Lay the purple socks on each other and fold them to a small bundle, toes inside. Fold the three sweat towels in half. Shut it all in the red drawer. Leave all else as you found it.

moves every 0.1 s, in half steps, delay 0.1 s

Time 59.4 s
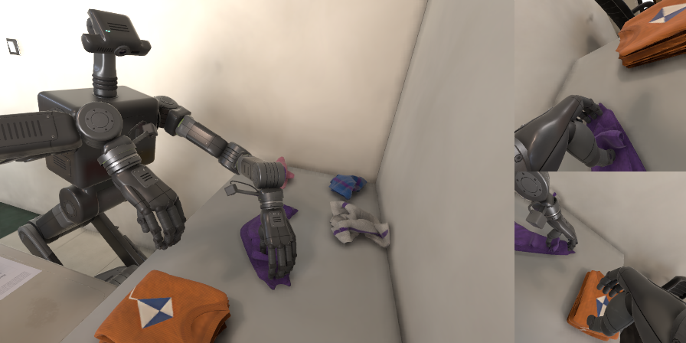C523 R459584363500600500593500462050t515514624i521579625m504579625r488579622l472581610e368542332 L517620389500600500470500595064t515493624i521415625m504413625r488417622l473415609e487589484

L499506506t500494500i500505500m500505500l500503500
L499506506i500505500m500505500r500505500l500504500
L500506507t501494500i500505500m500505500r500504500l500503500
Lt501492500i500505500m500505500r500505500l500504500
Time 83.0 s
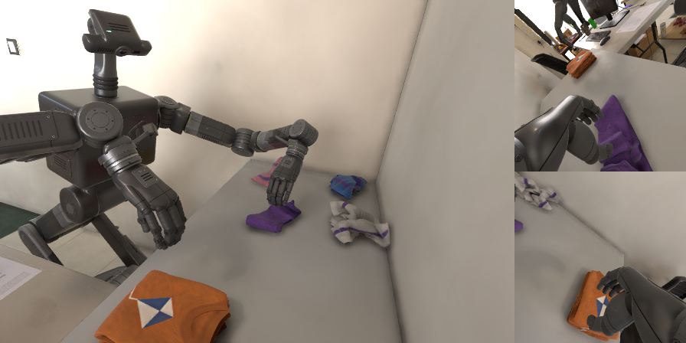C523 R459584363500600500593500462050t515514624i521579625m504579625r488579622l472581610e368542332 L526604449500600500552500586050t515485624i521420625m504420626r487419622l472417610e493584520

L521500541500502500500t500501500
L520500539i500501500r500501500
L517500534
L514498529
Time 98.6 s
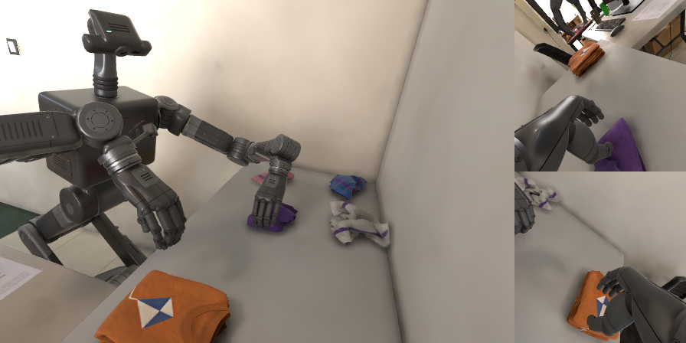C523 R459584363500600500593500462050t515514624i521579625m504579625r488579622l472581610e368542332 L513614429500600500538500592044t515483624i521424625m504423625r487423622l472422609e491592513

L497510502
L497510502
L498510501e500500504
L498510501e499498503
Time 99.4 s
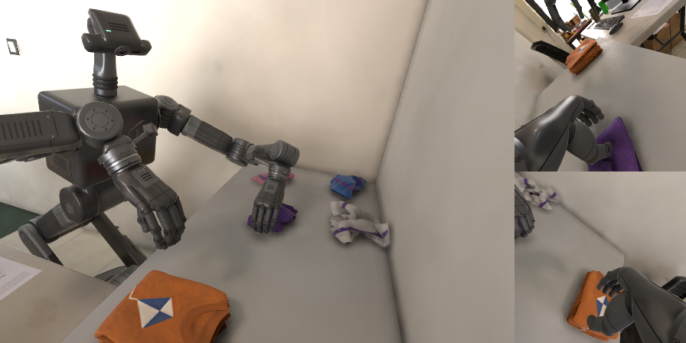C523 R459584363500600500593500462050t515514624i521579625m504579625r488579622l472581610e368542332 L513619429501600500539500592044t515483624i521424625m504424625r487423622l472422609e490594514

L498510501
L498510501
L499496503
Lt500500501
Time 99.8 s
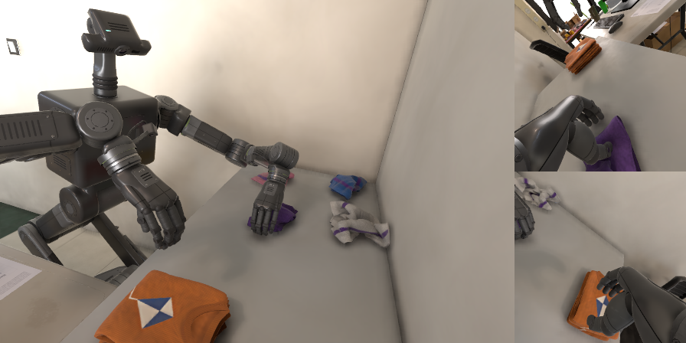C523 R459584363500600500593500462050t515514624i521579625m504579625r488579622l472581610e368541332 L513619429501600500539499592044t515483624i521424625m504424625r487423622l472422609e490594514

hold
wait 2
Lt500501500
hold
L499502503
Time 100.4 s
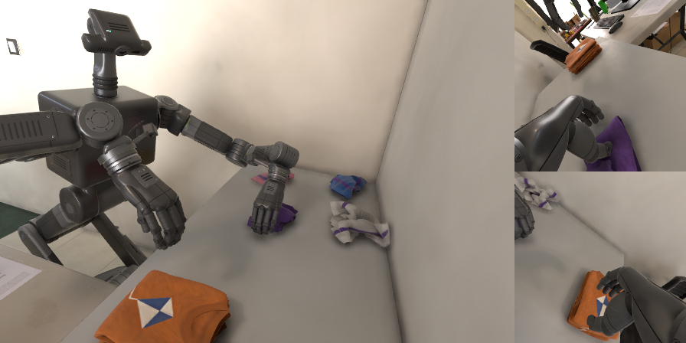C523 R459584363500600500593500462050t515514624i521579625m504579625r488579622l472581610e368542332 L513619429501600500539499592044t515482625i521424625m504424625r487423622l472422609e490594514

L498504501
hold
hold
L499504503
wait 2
L499504503t500499500i500502501m500502500r500502500l500502500
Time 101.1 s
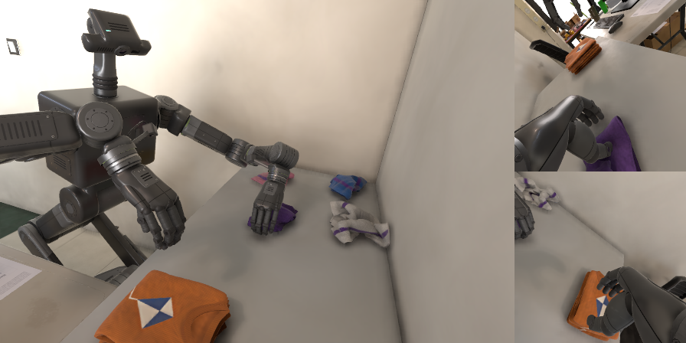C523 R459584363500600500593500462050t515514624i521579625m504579625r488579622l472581610e368542332 L513619429501600500539499592044t515482625i521424625m504424625r487423622l472422609e490594514

Lt501495499i500502500r500506500l500505500
L500504504t500499500i499500500m500501500r500503500l500501500
L500504504t500499500i500501500m500501500r500504500l500503500
Lt501493499i500504499m500502499r500504500l500504500
L500504504t500498500i500503500m500504500r500503500l500503500
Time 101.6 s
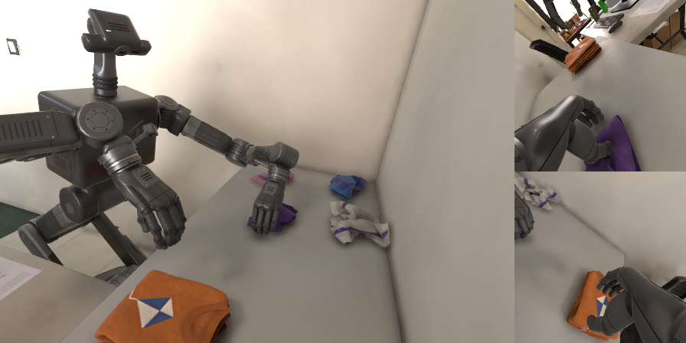C523 R459584363500600500593500462050t515514624i521579625m504579625r488579622l472581610e368542332 L513620429501600500539499592040t515481624i521425625m504425625r487428622l472425609e490594514

Lt500496500i500505500m500505500r500503500l500504500
Lt500497501
L500504504i500504500m500505500r500504500l500504500
Lt500496500i500504500m500505500
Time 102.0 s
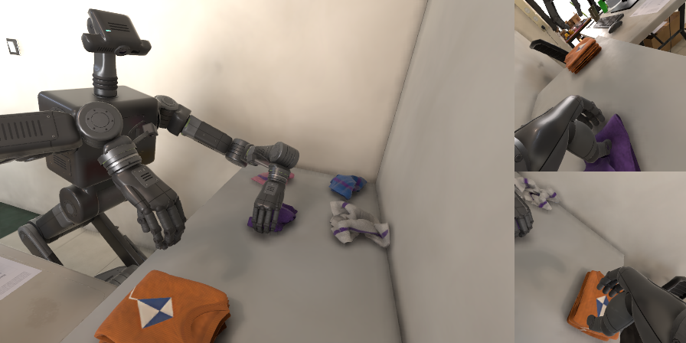C523 R459584363500600500593500462050t515514624i521579625m504579625r488579622l472581610e368541332 L513620430501600500538499592033t515478624i521431625m504430625r488431622l472430609e490594514

L500504504t500495500i500504500m500505500r500505500l500504500
Lt500494500i500504500m500504500r500503500
L500504504i500504500m500505500r500504500l501504500
Lt500494500i500504500
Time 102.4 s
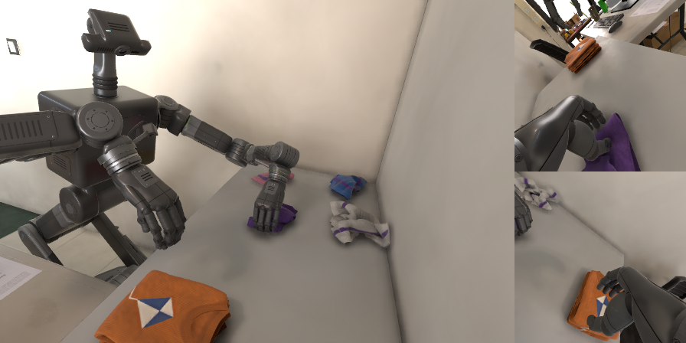C523 R459584363500600500593500462050t515514624i521579625m504579625r488579622l472581610e368542332 L514619430501600500538499592024t515475625i521435625m504436625r488436622l472434609e490594515

L498504504t500493499i500504500m500504500r500504500l500504500
L498504504t500493499i500504500
Lt500493499i500505500m500504500r500504500l500505500
L499504503
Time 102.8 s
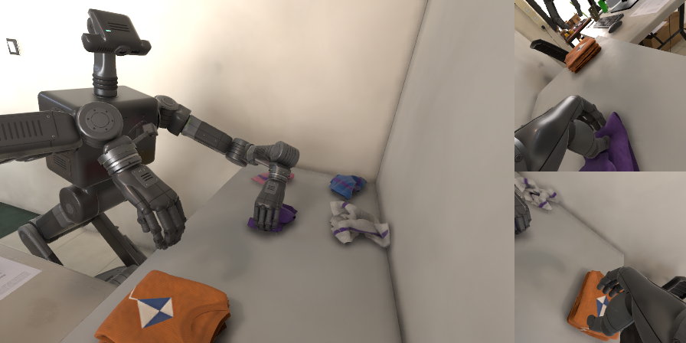C523 R459584363500600500593500462050t515514624i521579625m504579625r488579622l472581610e368542332 L514619431501600500538499592015t515471624i521440625m504440625r488440622l472438609e490594515

L499504503t500495500i500505500m500505500r500506500l500506500
Lt501500500i500506500m500506500r500506500l500506500
L499504503i500506500m500506500r500506500l500506500
Li500507499m500507499r500506499l500506500
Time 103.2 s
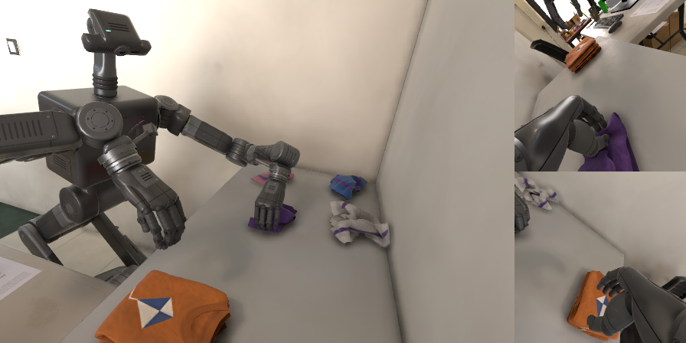C523 R459584363500600500593500462050t515514624i521579625m504579625r488579622l472581610e368541332 L514619431501600500538499592010t515469625i521444626m504445626r487446622l472445610e490594515

Li500508499m500507499r500506499l500505500
L498506504t500499500i500507498m500507499
Lt501489498i499506498m501504498
Lt502479494i499510496m501506496r500501500
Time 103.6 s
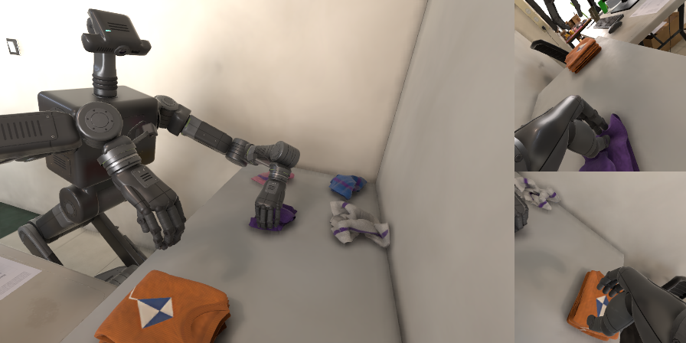C523 R459584363500600500593500462050t515514624i521579625m504579625r488579622l472581610e368541332 L514619431501600500539500592005t515471625i521451625m503450627r487452621l472450610e490594515

Lt503471490i499511495m501508495
hold
hold
hold
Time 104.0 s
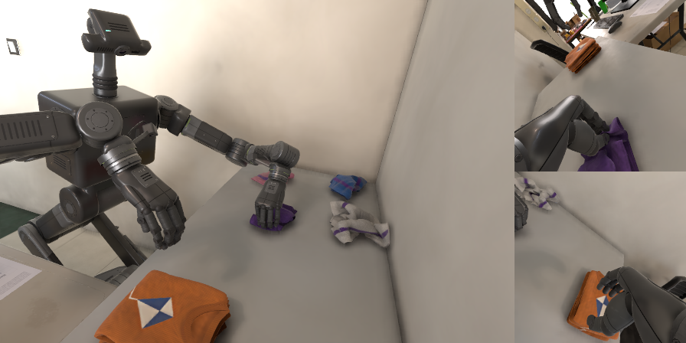C523 R459584363500600500593500462050t515514624i521579625m504579625r488579622l472581610e368542332 L514619431501600500538500592000t515466624i525455624m504451625r487453621l472451610e490594516

Li494509496m501508496
Lt502476491
hold
Lt503476491i498512494
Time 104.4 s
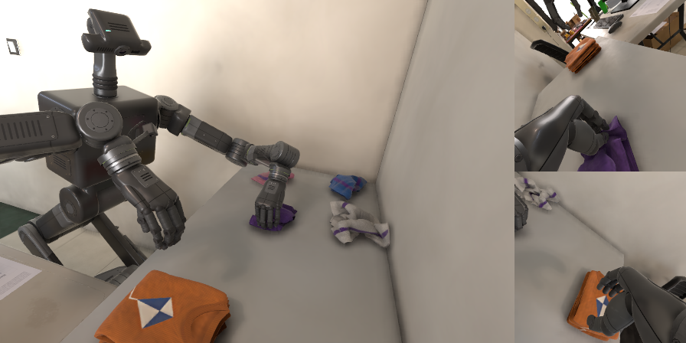C523 R459584363500600500593500462050t515514624i521579625m504579625r488579622l472581610e368542332 L514619431501600500539500592000t514465624i521452625m504451626r487453621l472451610e490594516

Li499513494
Lm501509496
hold
hold
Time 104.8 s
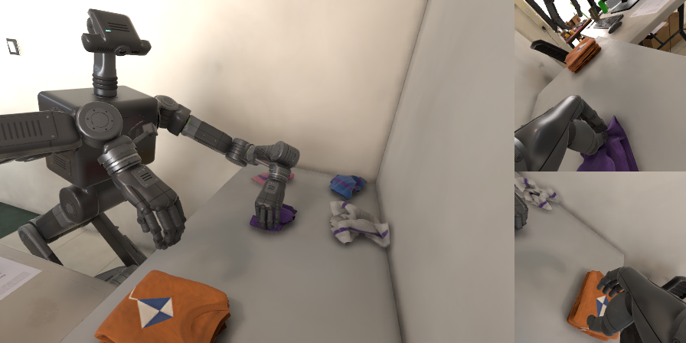C523 R459584363500600500593500462050t515514624i521579625m504579625r488579622l472581610e368542332 L514619431501600500539500592000t513464624i518451625m504451626r487453621l472451610e490594516

L499498503
L499496503
L499494503
L499492503
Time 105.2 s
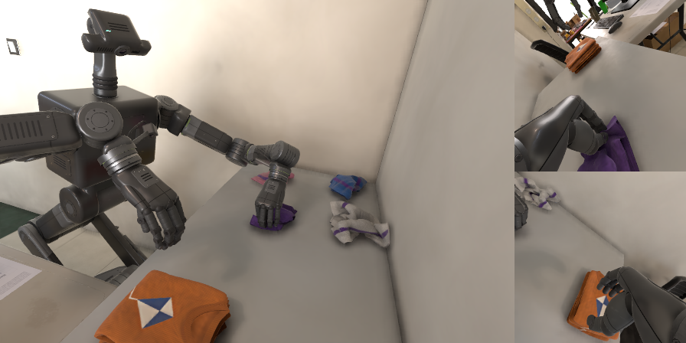C523 R459584363500600500593500462050t515514624i521579625m504579625r488579622l472581610e368542332 L514619431501600500538500592000t514464624i518451625m505451626r487453621l472451610e490594515

L499488503
L499486503
L500484504
L500484504
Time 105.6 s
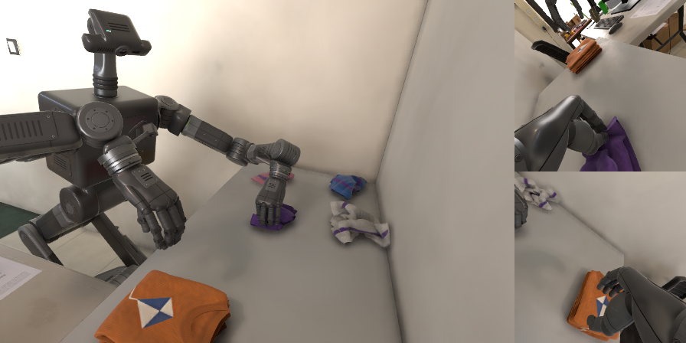C523 R459584363500600500593500462050t515514624i521579625m504579625r488579622l472581610e368541332 L514617431501600500539500592000t514464624i518451625m505451626r487453621l472451610e490593515

L500482504
L500482504
L502482503
L503482505
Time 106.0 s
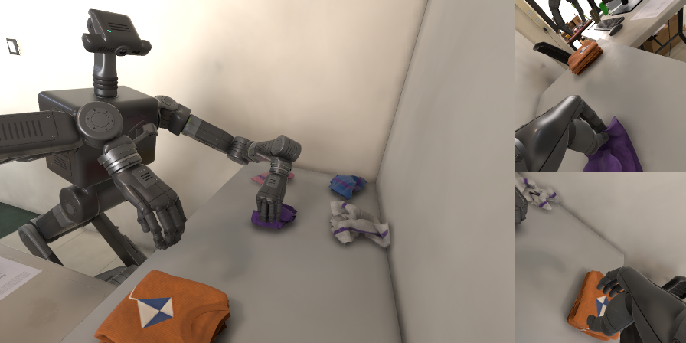C523 R459584363500600500593500462050t515514624i521579625m504579625r488579622l472581610e368541332 L514614432501600500539500592000t514464624i518451625m505451626r487453621l472451610e491591515

L503480508497500502500
L504480509495502503500
L505478511493504504500
L508478512493504504500
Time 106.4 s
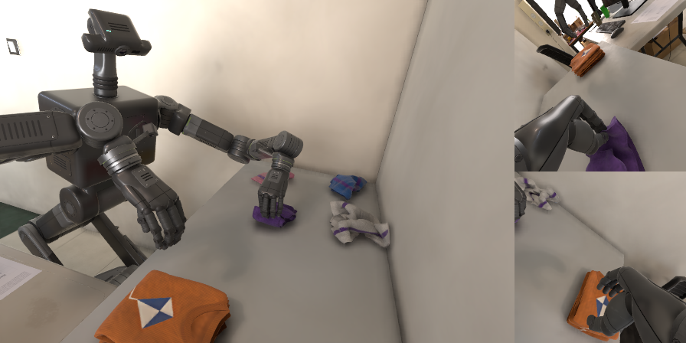C523 R459584363500600500593500462050t515514624i521579625m504579625r488579622l472581610e368541332 L515611433499600498539502592000t514464624i518451625m505451626r487453621l472451610e491590516

L510478515495504503500
L508478516494504502500
L509478518492504503500
L509480518493504504500
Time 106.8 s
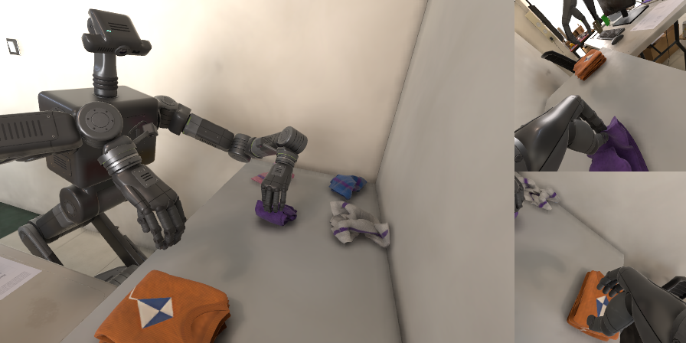C523 R459584363500600500593500462050t515514624i521579625m504579625r488579622l472581610e368541332 L517606435497600493542507591000t514464624i518451625m505451626r487453621l472451610e492589517

L512482519493504504500
L512486519493504504500
L512490519492504503500
L512492519492502503500
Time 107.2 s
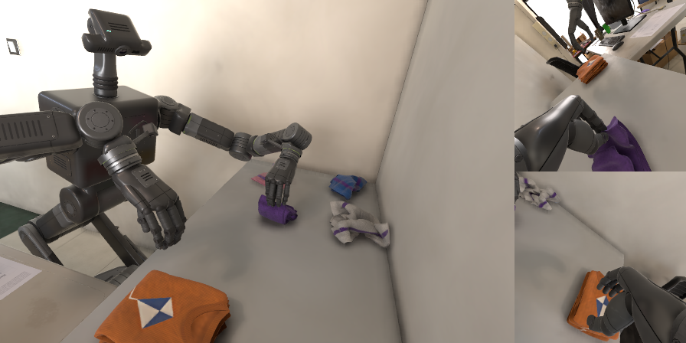C523 R459584363500600500593500462050t515514624i521579625m504579625r488579622l472581610e368542332 L519603439494599489544513589000t514464624i518451625m505452626r487453621l472451610e492589519

L510494520495502503500
L510496520495504503500
L510496520493504504500
L512496519493504504500
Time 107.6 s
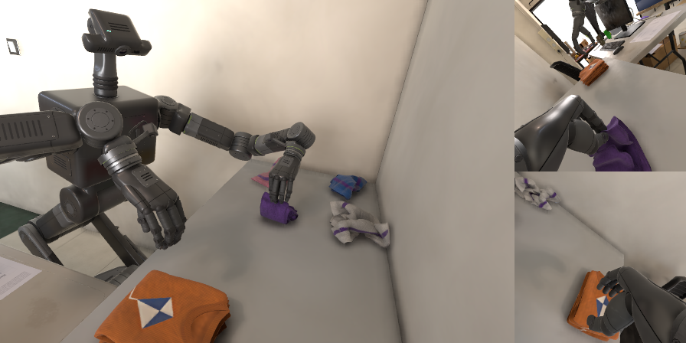C523 R459584363500600500593500462050t515514624i521579625m504579625r488579622l472581610e368542332 L522603442491598485546518587000t514464624i518451625m505452626r487453621l472451610e492589520

L511496517495502503500
L511496517494502502500
L509498518494502502500
L509498518495504503500
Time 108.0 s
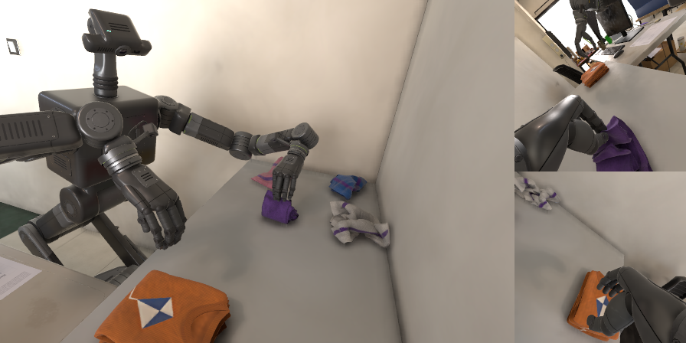C523 R459584363500600500593500462050t515514624i521579625m504579625r488579622l472581610e368542332 L524602445489597480547523586000t514464624i518451625m505452626r487453621l472451610e491589521

L509498518495502503500
L511496517495502503500
L509498518495502503500
L510498515495502503500
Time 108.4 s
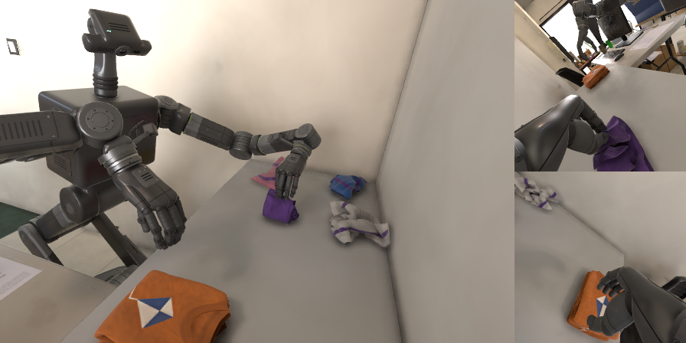C523 R459584363500600500593500462050t515514624i521579625m504579625r488579622l472581610e368542332 L526602448486596477548527584000t514464624i517451625m505452626r487453621l472451610e491588522

L507498515497502502500
L506498513497502502500
L506496513496502500500
L506498510
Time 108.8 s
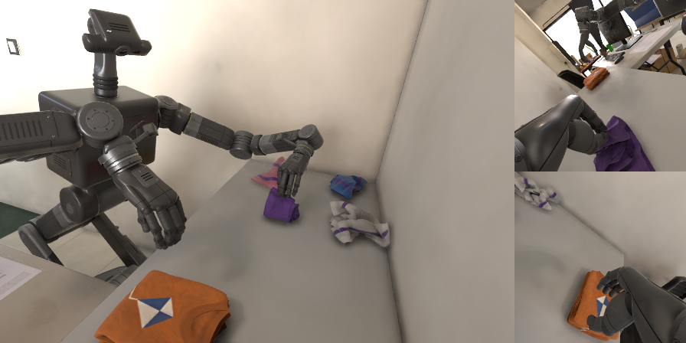C523 R459584363500600500593500462050t515514624i521579625m504579625r488579622l472581610e368542332 L528602451484595475548530582000t514464624i517451625m505452626r487453621l472451610e492588522

L503498508
hold
hold
hold
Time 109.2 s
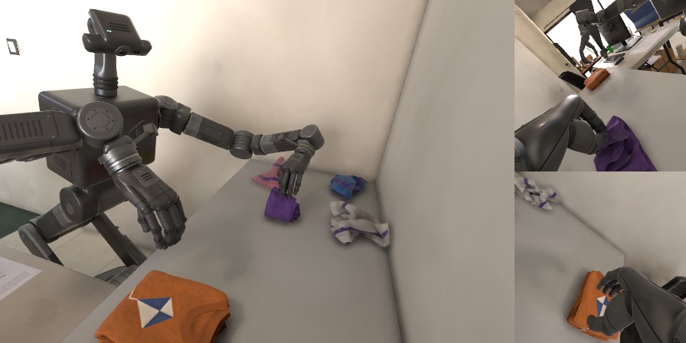C523 R459584363500600500593500462050t515514624i521579625m504579625r488579622l472581610e368542332 L529602452484595474548531582000t514464624i517451625m505452626r487453621l472451610e492588523

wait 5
L498498501498500501500
hold
hold
L502498503
L505498508
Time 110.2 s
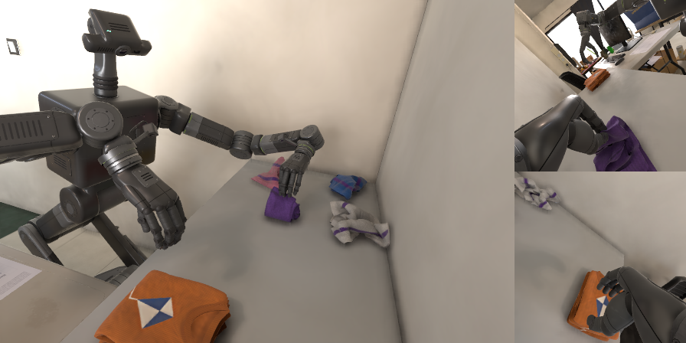C523 R459584363500600500593500462050t515514624i521579625m504579625r488579622l472581610e368542332 L529602452484595473548531582000t514464624i517451625m505452626r487453621l472451610e492588523

L506498510
L508498512
L506500510498502501500
L506500510
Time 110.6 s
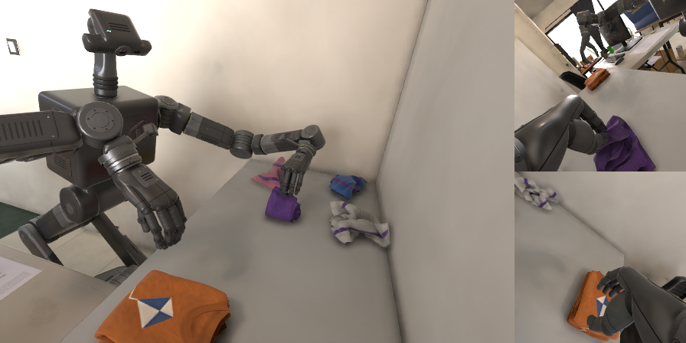C523 R459584363500600500593500462050t515514624i521579625m504579625r488579622l472581610e368541332 L530602453483595473548532582000t514464624i517451625m505452626r487453621l472451610e492587523

L506500510
L506498510
L506500510
L506502510
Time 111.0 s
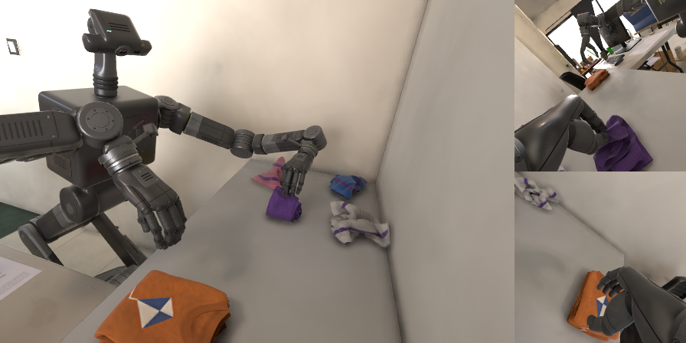C523 R459584363500600500593500462050t515514624i521579625m504579625r488579622l472581610e368542332 L532603455483595473549532581000t514464624i517451625m505452626r487453621l472451610e492587522

L506502510498500501500
L506502510
L506502510
L505502508499502498500
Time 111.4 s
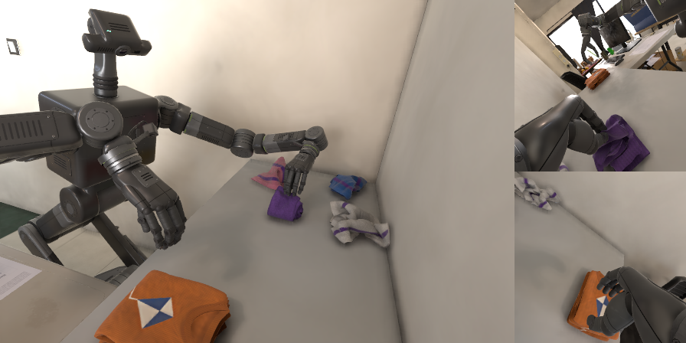C523 R459584363500600500593500462050t515514624i521579625m504579625r488579622l472581610e368542332 L534603457482594472549533581000t514464624i517451625m505452626r487453621l472451610e492586522

L505504508
L505504508498502501500
L506504510
L506504510498500501500
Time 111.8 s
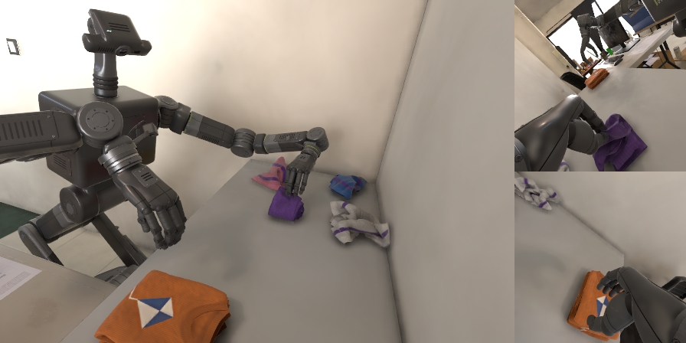C523 R459584363500600500593500462050t515514624i521579625m504579625r488579622l472581610e368542332 L535605459482594471549534580000t514464624i517451625m505452626r487453621l472451610e493585522

L505504508
L505504508
L505506508
L505506508498502501500
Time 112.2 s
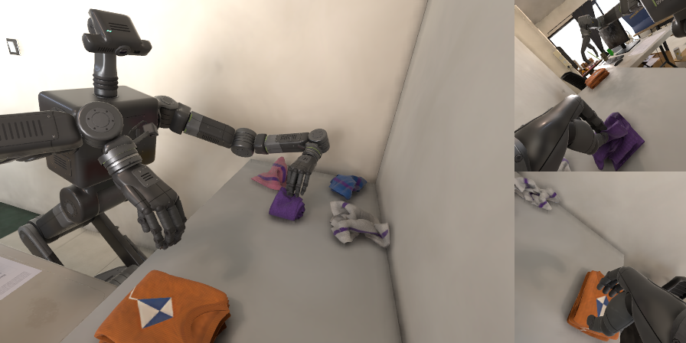C523 R459584363500600500593500462050t515514624i521579625m504579625r488579622l472581610e368541332 L537606460481594471549535580000t514464624i517451625m505452626r487453621l472451610e493585521

L504506507
L503506505
L502508506
L502510506498500501500
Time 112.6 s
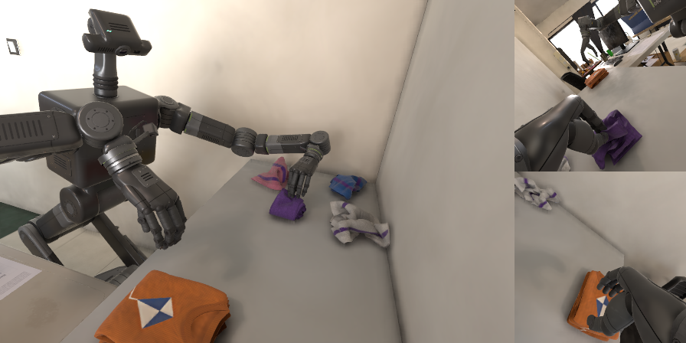C523 R459584363500600500593500462050t515514624i521579625m504579625r488579622l472581610e368542332 L538608461481593470550536579000t514464624i517451625m505452626r487453621l472451610e493584521

L503510508
L503508505
L503508505
L500508504
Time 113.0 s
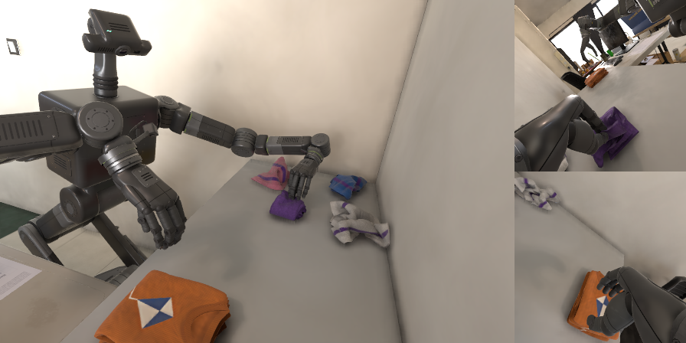C523 R459584363500600500593500462050t515514624i521579625m504579625r488579622l472581610e368542332 L539610462480593469549537579000t514464624i517451625m505452626r487453621l472451610e493584520

L500510504498502501500
L500510504
L502510503
L500510504
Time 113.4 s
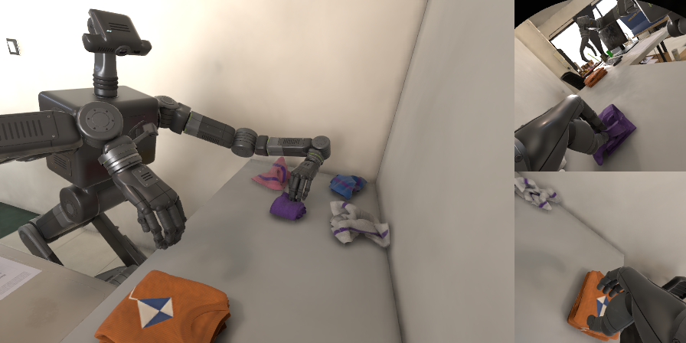C523 R459584363500600500593500462050t515514624i521579625m504579625r488579622l472581610e368542332 L539612463479593469550537578000t514464624i517451625m505452626r487453621l472451610e493584519

L500510504
L500510504
L499506503
hold
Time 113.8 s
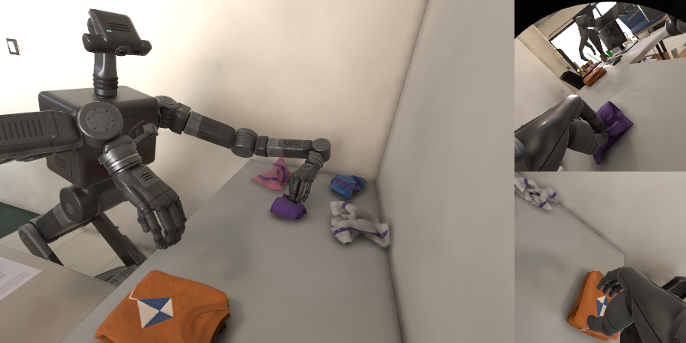C523 R459584363500600500593500462050t515514624i521579625m504579625r488579622l472581610e368542332 L540614464479593469550538578000t514464624i517451625m505452626r487453621l472451610e493585519

hold
hold
L498500501498500501500
hold
Lt504478492i502513495m500507496
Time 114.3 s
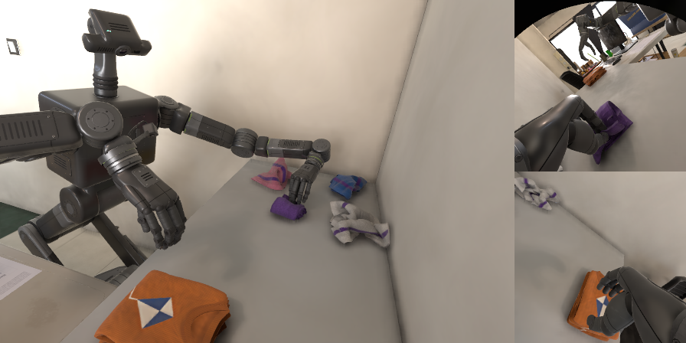C523 R459584363500600500593500462050t515514624i521579625m504579625r488579622l472581610e368542332 L540615464479592468550538578000t514464624i517451625m505452626r487453621l472451610e493585518

L499498503t503484495i502508497m499502497r500497500l500497500
Lt502493499i503498500m499496499r500493500l500494500
Lt501498500i502491501m499493499r500492500l500492500
Lt501497500i502489502m500492501r500493500
